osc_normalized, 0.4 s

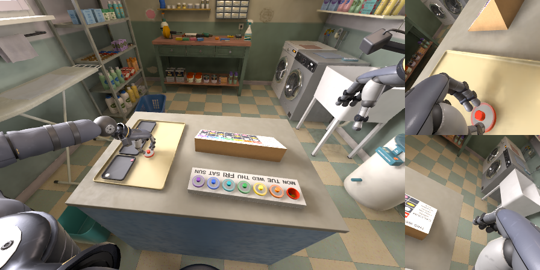R 568 -222 339, 0 0 -100, 100 0 0, 96, tips 15 -12 123, 21 106 124, 4 106 125, -13 107 122, -28 104 102. L 486 435 35, 0 0 -100, -93 37 0, 25, tips 15 -27 124, 24 -67 126, 6 -66 125, -10 -40 66, -21 -39 59. Base. Head 20 42. Camera 129 29 557, 70 25 -67, 34 -94 0

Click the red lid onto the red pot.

[0.000, 0.000, 0.000, 0.000, 0.000, 0.000, -1.00, 0.000, 0.000, 0.000, 0.000, 0.000, 0.000, 0.000, 0.000, 0.000, 0.000, 0.000, 0.000, 0.000, 0.000, 0.000, -0.004, 0.000, -0.041, 0.000, 0.000, 0.000, 0.53, 0.005, -0.015, 0.000, 0.000, 0.017, 0.000, 0.000, 0.013, 0.000, 0.000, 0.000, 0.000, 0.000, 0.000, 0.000, 0.000, 0.000, 0.000, 0.000, 0.000]
